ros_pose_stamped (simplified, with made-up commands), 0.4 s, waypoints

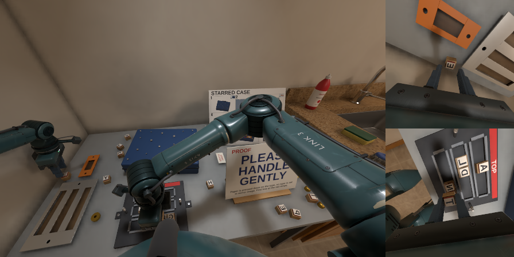R 288 63 80, 0 0 -100, 100 -8 0, 27. L 535 482 56, -5 18 -98, -96 -27 0, 38. Base. Camera 114 -13 550, 77 -12 -62, -16 -99 0
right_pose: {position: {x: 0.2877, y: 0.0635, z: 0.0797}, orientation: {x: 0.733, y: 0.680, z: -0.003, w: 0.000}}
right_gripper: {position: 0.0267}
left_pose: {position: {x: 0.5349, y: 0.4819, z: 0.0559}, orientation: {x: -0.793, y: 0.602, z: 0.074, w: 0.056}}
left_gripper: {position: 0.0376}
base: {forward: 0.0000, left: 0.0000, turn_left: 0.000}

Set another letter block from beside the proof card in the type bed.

right_pose: {position: {x: 0.2914, y: 0.1077, z: 0.0686}, orientation: {x: 0.710, y: 0.704, z: 0.000, w: -0.004}}
right_gripper: {position: 0.0002}
base: {forward: -0.0001, left: 0.0000, turn_left: 0.000}
